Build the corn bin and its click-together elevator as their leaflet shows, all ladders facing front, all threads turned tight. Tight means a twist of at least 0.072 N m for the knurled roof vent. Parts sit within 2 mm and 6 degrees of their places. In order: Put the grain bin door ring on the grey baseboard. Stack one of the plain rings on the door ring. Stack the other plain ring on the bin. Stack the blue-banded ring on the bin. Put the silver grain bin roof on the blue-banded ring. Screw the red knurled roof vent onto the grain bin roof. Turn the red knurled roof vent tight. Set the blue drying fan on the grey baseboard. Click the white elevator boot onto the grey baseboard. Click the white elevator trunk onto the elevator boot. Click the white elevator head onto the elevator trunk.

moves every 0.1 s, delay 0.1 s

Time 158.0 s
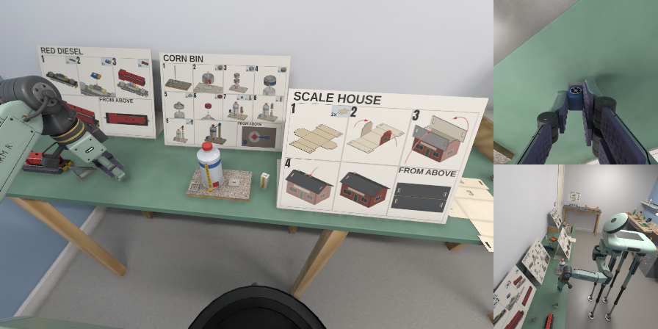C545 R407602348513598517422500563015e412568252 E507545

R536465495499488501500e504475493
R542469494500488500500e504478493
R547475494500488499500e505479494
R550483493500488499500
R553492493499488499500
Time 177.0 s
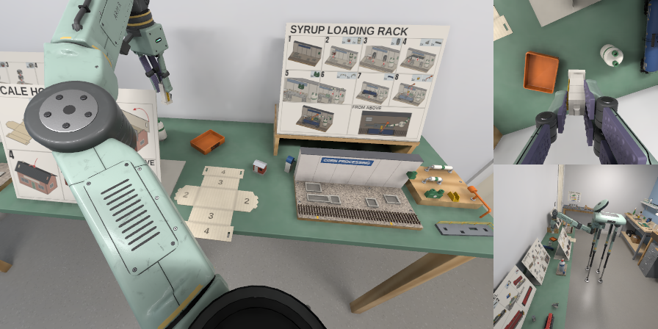C545 R439562394504599511411499546017e444540307 E507545

R501500500 B493544501
B493545502
B493545502
B493545501
B493545501
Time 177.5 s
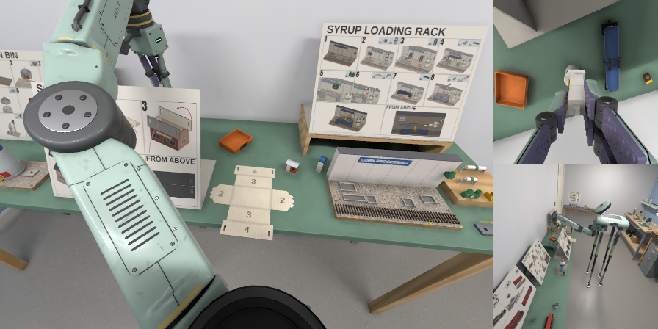C545 R439562394505599511411499546017e446540307 E507545

B493546501
B493545502
B493545501
B493543501
B494540501
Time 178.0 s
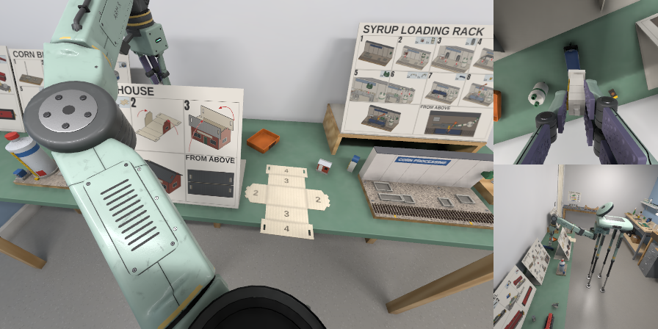C545 R439562394505599511411499546017e446540307 E507545

B494538502
B494537501
B495534501
B495532501
B496529501
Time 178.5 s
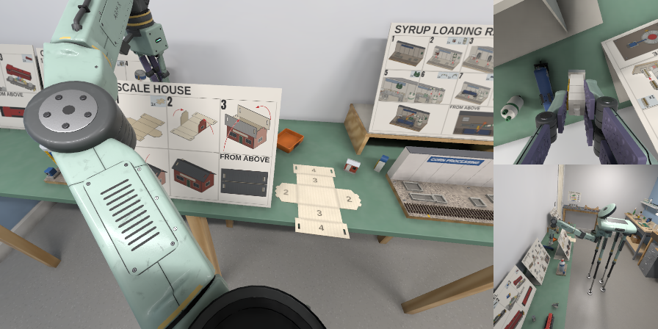C545 R439562394505599511411499546017e445540307 E507545

B496525501
B496522501
B497519500
B498515500
B498511500
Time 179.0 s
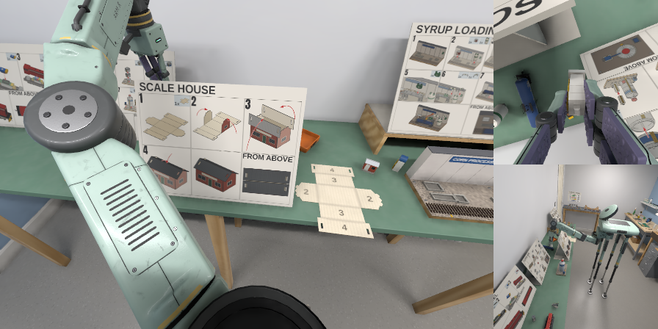C545 R439562394505599511411499546017e446540307 E507545

B499508501
hold
hold
hold
hold
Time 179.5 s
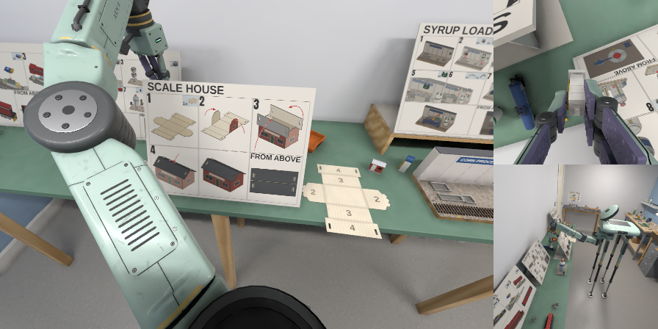C545 R439562394505599511411499546017e446540306 E507545

hold
hold
hold
R491509503500507500500
R480519504500514500500
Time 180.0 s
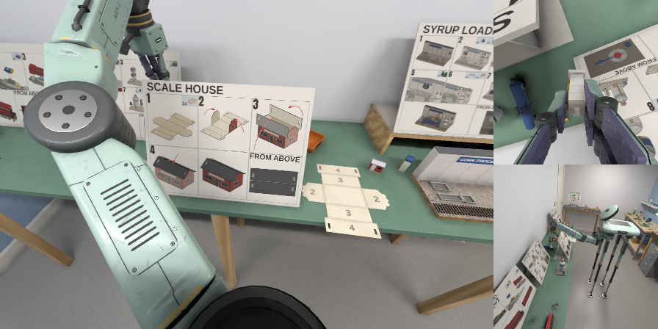C545 R439562394505599511411499546017e446540307 E507545

R472525498500520500500
R470523488501524500500
R469518474501527499500
R471514463500528498500e468509469
R473513457499529497500e469509465
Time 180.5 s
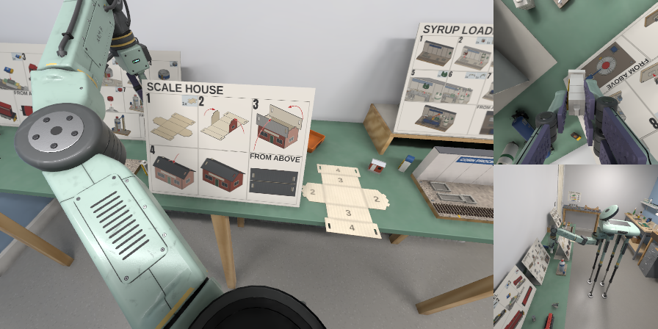C545 R424573387509599508439499579017e435548299 E507545

R475513455499529497500e472511465
R476516456500529497500e474512465
R477521457500529497500e477509463
R481525463500528496500e482509470
R485527470501526496500e487505474
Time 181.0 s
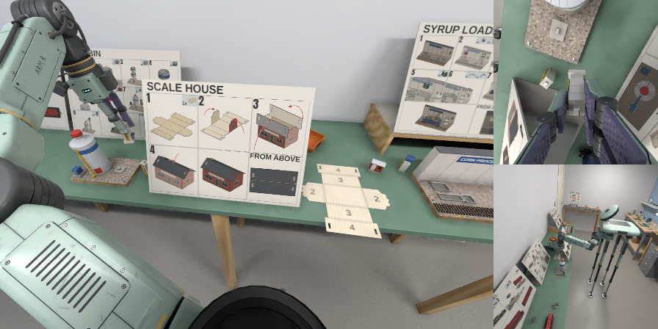C545 R411582364517599502487500599017e422554280 E507545

R491526483501519496500e492506484
R497519494500511498500
R500512499
hold
hold
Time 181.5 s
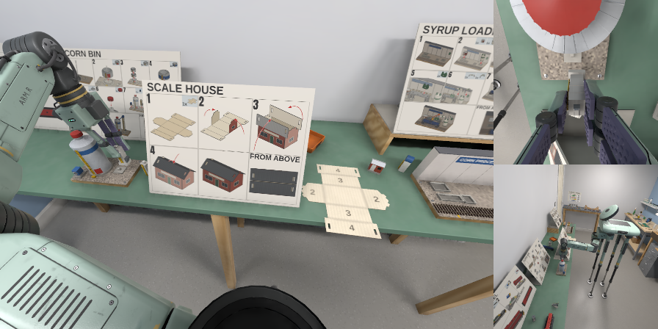C545 R408593358521598498512500599017e419556275 E507545

hold
R496502500
R491504500
R489505499
R489505499
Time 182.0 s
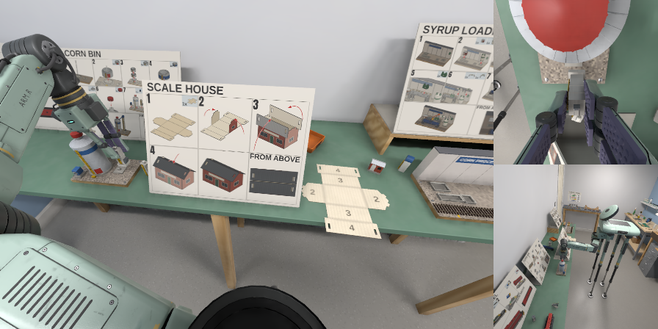C545 R405594358521598498511500599017e419557276 E507545

R490505499
R491505499
R494504500500500501500
R497503500
R500502500
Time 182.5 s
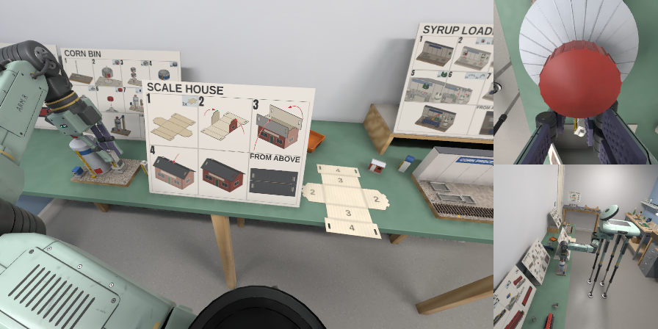C545 R401596357521598498511500599017e419558277 E507545

R500503500
R500503500
R500504500
R500504500
R500505500
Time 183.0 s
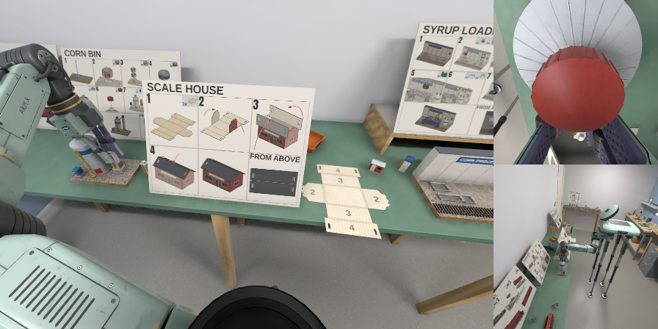C545 R401597357520598498511500599017e419559276 E507545

R500507500
R500507500
R500509500
R500511501e499502499
R500511501
